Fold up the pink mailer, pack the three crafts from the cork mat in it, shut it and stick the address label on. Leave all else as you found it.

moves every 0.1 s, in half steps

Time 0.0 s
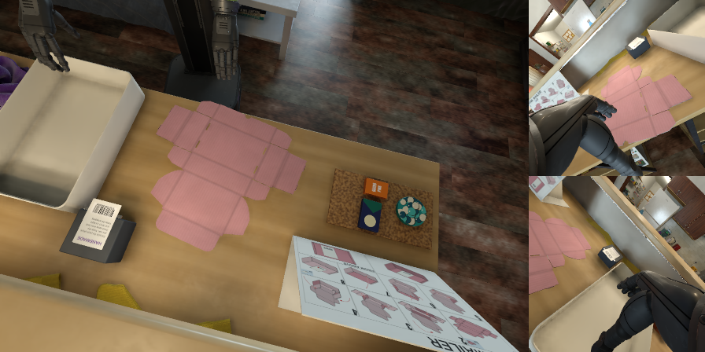C571 R394619364500600500494500400081t513490603i518589604m503590605r489590602l476588586e335570434 L481635378500600500506500600080t513510603i518411604m503410605r489410602l476412586e545590446

R499498502 L499498502
B500502499
B500506497
B500512494
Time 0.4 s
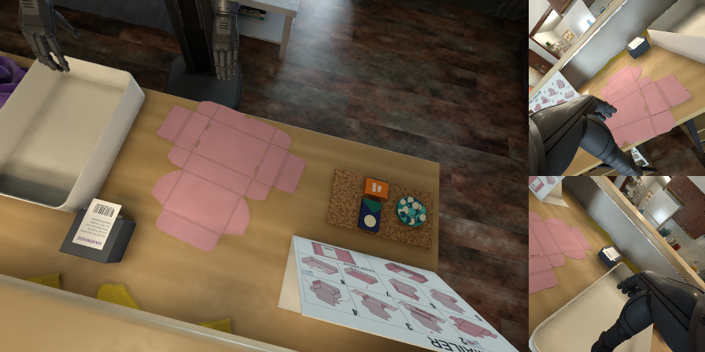C571 R395619364500600500494500400081t513490603i518589604m503590605r489590602l476588586e336570435 L482635377500600500506500600080t513510603i518411604m503410605r489410602l476412586e545590446

B499519490
B499526487
B499532483
B500537480
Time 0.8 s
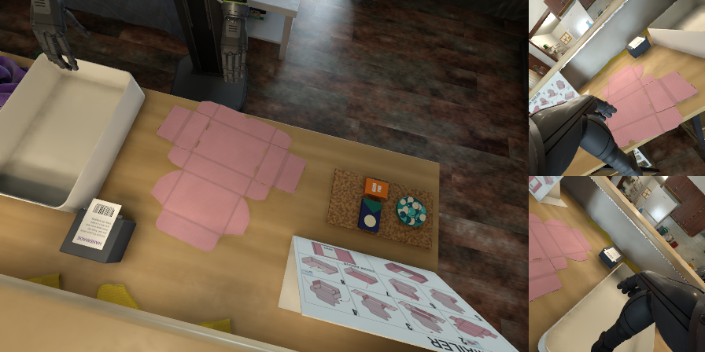C571 R400618366500600500490500401081t513490603i518589604m503590605r489590602l476588586e343570438 L488635375500600500510500599080t513510603i518411604m503410605r489410602l476412586e553590441

B499543477
B499548475
B499553473
B500557471
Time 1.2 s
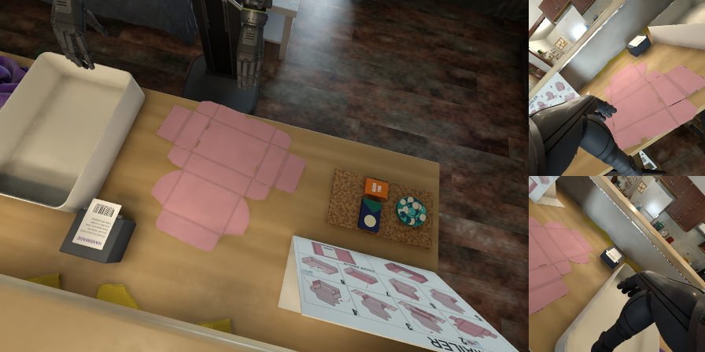C571 R411618367500600500483500402081t513490603i518589604m503590605r489590602l476588586e358570443 L499635370500600500518500598080t513510603i518411604m503410605r489410602l476412586e568590432

B500562468
B500565466
B500568464
B500570464
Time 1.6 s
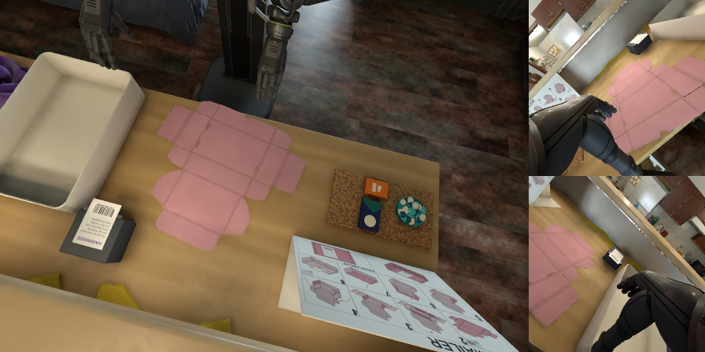C571 R423619367500600500474500403081t513490603i518589604m503590605r489590602l476588586e379570448 L511635363500600500526500597080t513510603i518411604m503410605r489410602l476412586e587590417

B499573462
B499574462
B500575461
B500575461
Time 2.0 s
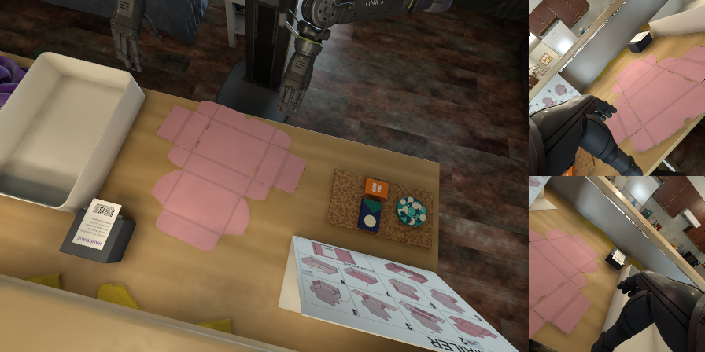C571 R441618366500600500463500407081t513490603i518589604m503590605r489590602l476588586e404570451 L528635351500600500537500593080t513510603i518411604m503410605r489410602l476412586e607590398

B500574461
B500573462
B500572463
R499500504 B500570463
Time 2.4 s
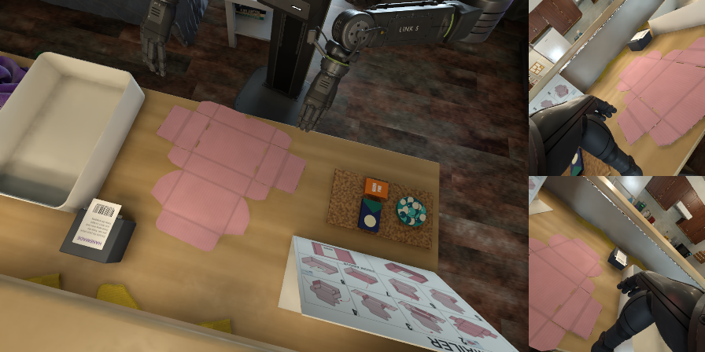C571 R456618363500600500453500412081t513490603i518589604m503590605r489590602l476588586e429570451 L541635339500600500547500588080t513510603i518411604m503410605r489410602l476412586e625590377

B500567465
B500564467
B499561469
B499557470
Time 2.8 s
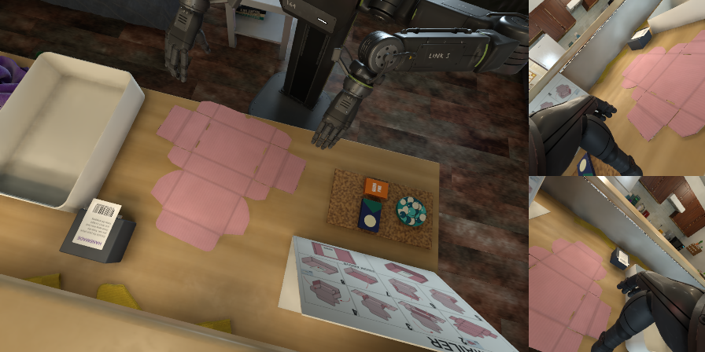C571 R467619360500600500446500416081t513490603i518589604m503590605r489590602l476588586e450570450 L550635328500600500554500584080t513510603i518411604m503410605r489410602l476412586e638590356

B499552473
B500547475
B500541478
B499536481
